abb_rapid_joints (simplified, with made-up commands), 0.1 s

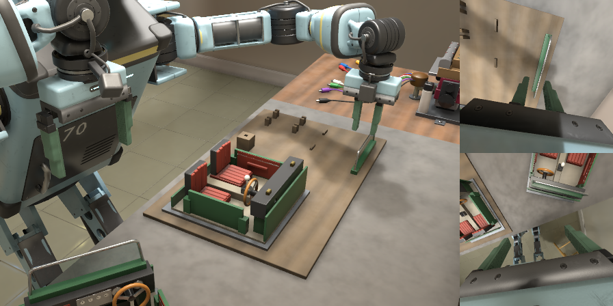R joints 154 45 -90 115 123 -101 73, 389 -188 237, 0 0 -100, 0 -100 0, 110. L joints 126 58 -86 83 -88 100 -55, 558 415 97, 0 -1 -100, 99 16 0, 30. Torso joints 378. Base. Camera 925 -559 609, -52 68 -51, 78 62 2
T_ROB_R: MoveAbsJ [153.7,45.2,-90.1,115.4,122.9,-101.0,73.5], v10, fine, tool0;
T_ROB_R: g_MoveTo 110.0;
T_ROB_L: MoveAbsJ [125.6,57.8,-85.8,82.7,-87.6,99.7,-55.5], v10, fine, tool0;
T_ROB_L: g_MoveTo 29.9;
Set_torso [377.9];
Set_base [0.0,0.0,0.0];

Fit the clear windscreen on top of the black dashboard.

T_ROB_L: MoveAbsJ [125.3,57.4,-85.8,79.6,-88.6,99.4,-58.4], v150, fine, tool0;
